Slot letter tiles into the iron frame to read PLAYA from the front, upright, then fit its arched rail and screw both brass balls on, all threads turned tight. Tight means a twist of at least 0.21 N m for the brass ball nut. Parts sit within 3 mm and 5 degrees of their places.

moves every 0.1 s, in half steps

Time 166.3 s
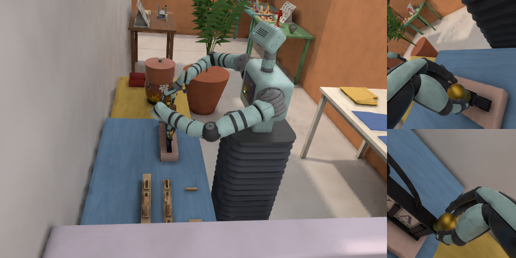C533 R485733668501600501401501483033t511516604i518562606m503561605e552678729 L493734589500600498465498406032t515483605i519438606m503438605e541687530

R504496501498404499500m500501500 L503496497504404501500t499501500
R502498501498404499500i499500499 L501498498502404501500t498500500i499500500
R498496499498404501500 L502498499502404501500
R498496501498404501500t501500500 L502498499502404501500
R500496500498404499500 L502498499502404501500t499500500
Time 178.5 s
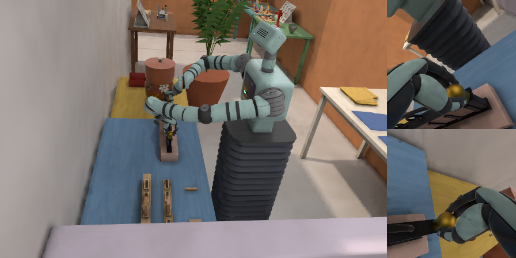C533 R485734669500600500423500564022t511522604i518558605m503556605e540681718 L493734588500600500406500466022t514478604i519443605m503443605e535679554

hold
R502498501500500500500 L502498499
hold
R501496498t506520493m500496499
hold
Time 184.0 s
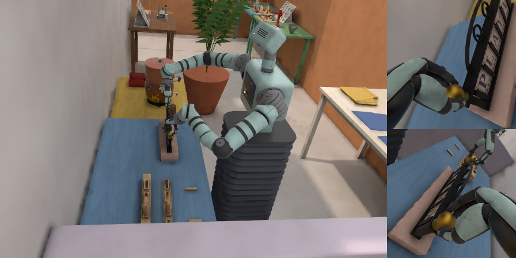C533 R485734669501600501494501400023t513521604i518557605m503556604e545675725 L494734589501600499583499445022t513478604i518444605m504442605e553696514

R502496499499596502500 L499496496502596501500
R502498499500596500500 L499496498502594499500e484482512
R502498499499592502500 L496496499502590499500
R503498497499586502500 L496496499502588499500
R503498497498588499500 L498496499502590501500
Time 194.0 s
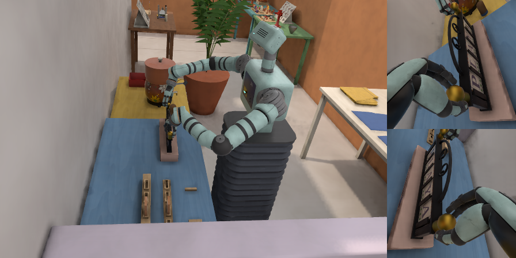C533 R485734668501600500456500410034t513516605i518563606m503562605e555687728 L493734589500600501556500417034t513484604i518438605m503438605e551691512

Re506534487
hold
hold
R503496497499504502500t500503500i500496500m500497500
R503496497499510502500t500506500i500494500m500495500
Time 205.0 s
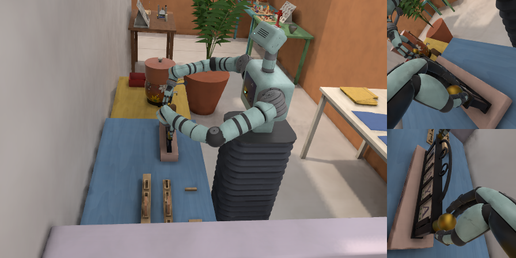C533 R485734668500600500456500410035t512516604i517563606m503563605e554686728 L494734588500600501479501402017t521475604i519446605m503444605e544687522

R500498500
L496496499499502502500t488475489
hold
Lt487475489
L500498500500500500500
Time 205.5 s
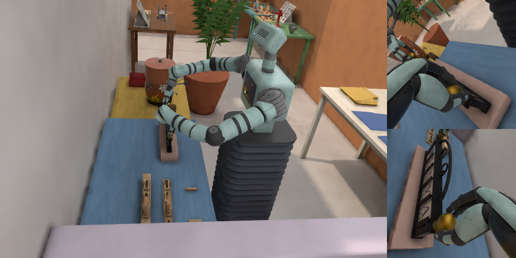C533 R485734668500600500456500410035t512516604i517563606m503563605e554686728 L494734588500600501476501403017t521474604i519446605m504444605e543687523

Lt486475488i498516494
hold
Lt488475488i499513495m501512496
hold
hold
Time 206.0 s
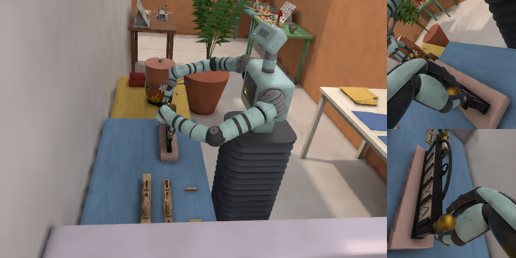C533 R485734668500600500456500410035t512516604i517563606m503563605e554686728 L495734588500600501476501403015t518474603i519449604m504443605e544688523

R500498500500504500500t500503500i500495500m500496500 L489496501t493481493i499509497m500509497
R500498500500510500500t500505500i500493500m501495500 L487494501t497495498i499502499m500503499
R498500501500516500500m500495500 L489494501498500501500t500501500i499499500m499500500
R498500501500524500500t500504500i500493500m500495500 L489492501t499502500i499499500m500499500
R498498499500534500500t500499500i500498499m500495500 L492480500t498502500i499499500m500498500
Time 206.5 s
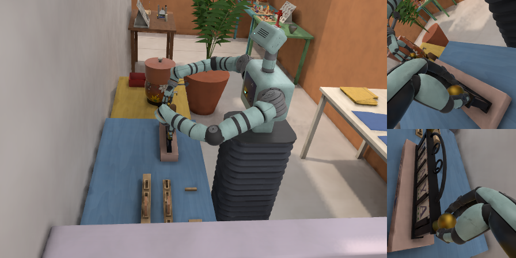C533 R485734668500600500442500419026t513519605i518557606m503557606e556685729 L493734589500600500475500403023t521478604i519444605m504442605e543687523

R500498500500542500500m500494500 L496462499500498500500t497501500i500500499m500497500
R504498499500546500500t501508499i500493498m500498499 L504446495502498499500t496505500i500497500m500494500
R505496497500548500500t502521495i499485496m500496498 L510438488507498498500t495511500i500489500m500489499
R505494497500550500500t504532489i499479493m501493496 L515438477518500497500t495511501m500492500
R505494495500550500500t506533487i499478492m501491496 L518442468525500493500i499492500m499496500
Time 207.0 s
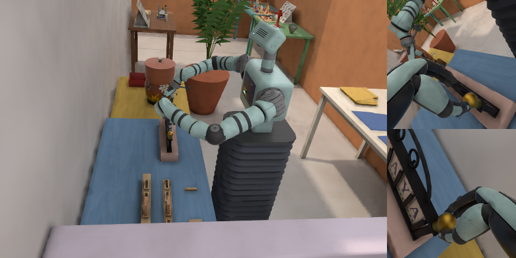C533 R485735668501600500412500453022t508521604i518556606m503555605e558685731 L495719586502600510476510403043t515488604i518434605m504432605e544682518

R504496495500550500500t508533487i499476491m501490496 L519452464527500491500t498503500
R502496494500550500500t511532487m500488495 L519460464529500492500
R501494496502550501500t513532487 L518466468527500493500t499500500
R501494498502546501500t517532487i498479491 L514474473523500494500i500499500
R503494497500528500500 L508484486512500495500
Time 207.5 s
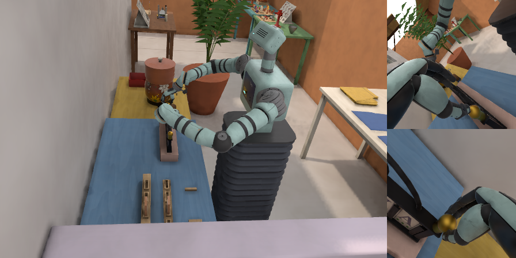C533 R484735668500600500400500494019t502521603i514554605m503553604e556690727 L498709578508594533478534409045t513490605i518432605m503432605e550684509

Rt520533486m501491496 L505494495
L505498497
R505494489500502500500i504478491m501494498
hold
hold
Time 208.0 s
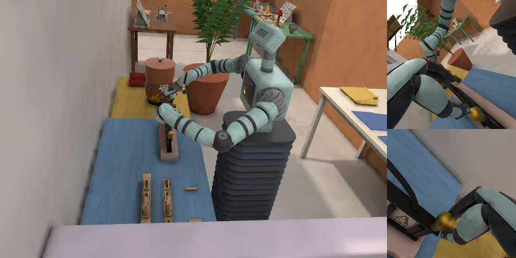C533 R484735669499600500400499497018t506522604i514554605m503551604e556690727 L499709579508594533478534409046t513490605i518431605m503432605e550684508

hold
Rt518532486
R504496495500500500500
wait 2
R501496488m500498499
hold
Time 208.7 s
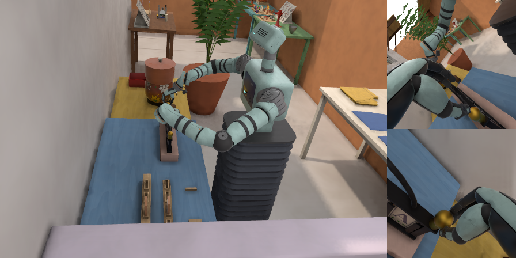C533 R484735670499600501400499497016t510523604i513554605m504548603e556690727 L499709579508594533478534409046t513490605i518431605m503432605e550684508

Rt511523492i503482494m500499500
R501494482t503507499i501495499m500499500
R502494478499498498500t500499500i500501500m500501500
R504494478t501499500i499501500m500502500
Rt503499500i499501500m500502500
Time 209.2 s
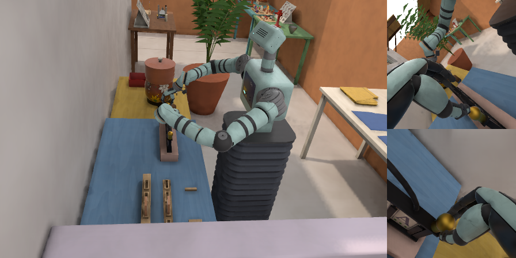C533 R484734668500600501400500497024t506518604i513556606m503553604e555690727 L499709579508594533478534409046t513490605i518431605m503432605e550684508

Rt503500499i499502499m501501499
Rt504498499i500506499m501504499
Rt505494500i501510500m501512500
Rt505491500i503511500m501515500
Rt503494500m500511500
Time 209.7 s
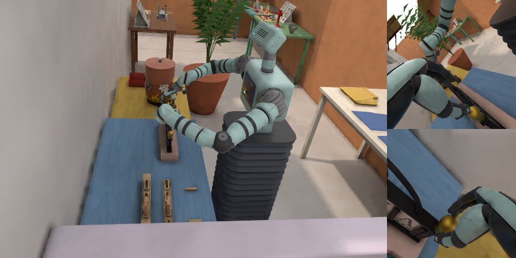C533 R484734667500600500400500497044t513511604i515567605m504567605e555690727 L499709578508594533478534409046t513490605i518431605m503432605e550684508

Rt501498501m500504501
Ri502501500
hold
hold
R502494499
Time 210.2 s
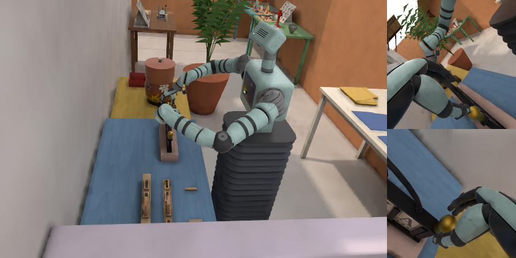C533 R484734667500600500400500497046t513510605i517569605m504569606e555690727 L499709578508594533478534409046t513490605i518431605m503432605e550684508

R502478499
R504462501
R508448500
R519438499
R539438501
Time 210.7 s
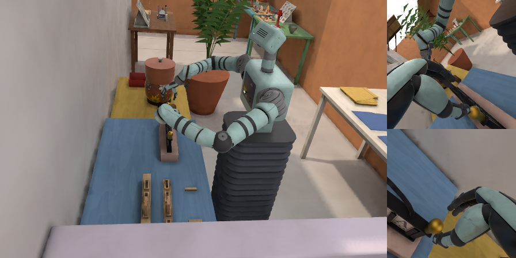C533 R487722668500600500400500497046t513510605i517569605m504569606e554684729 L499709578508594533478534409046t513490605i518431605m503432605e550684508

R558442502
R568446503
R568454503
R553466503
R537476500
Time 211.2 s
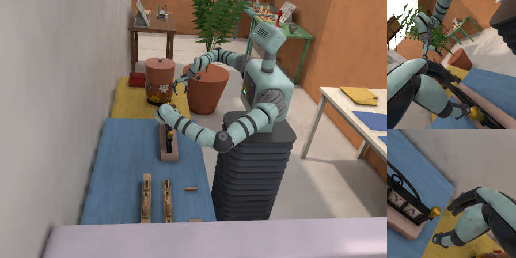C533 R503710669499600500400499496046t513510605i517569605m504569606e560672736 L499709578508594533478534409046t513490605i518431605m503432605e550684508

R519488499
R506496500
hold
hold
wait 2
R504496499
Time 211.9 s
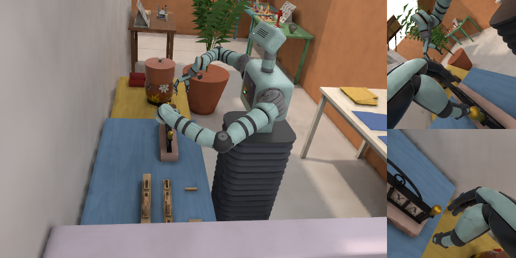C533 R504709669500600500400500497046t513510605i517569605m504569606e561670737 L499709578508594533478534409046t513490605i518431605m503432605e550684508

R504494499
hold
hold
hold
hold
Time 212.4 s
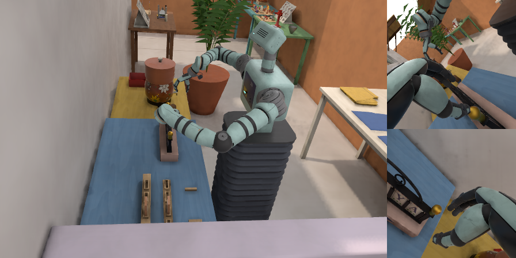C533 R505709669500600500400500496046t513510605i517569605m504569606e561670737 L499709578508594533478534409046t513490605i518431605m503432605e550684509

hold
hold
hold
hold
hold
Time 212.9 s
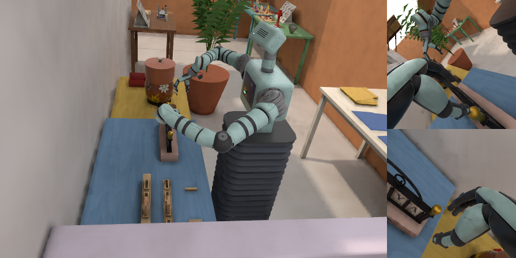C533 R505709669500600500400500497046t513510605i517569605m504569606e561670737 L499709578508594533478534409046t513490605i518431605m503432605e550684508

done
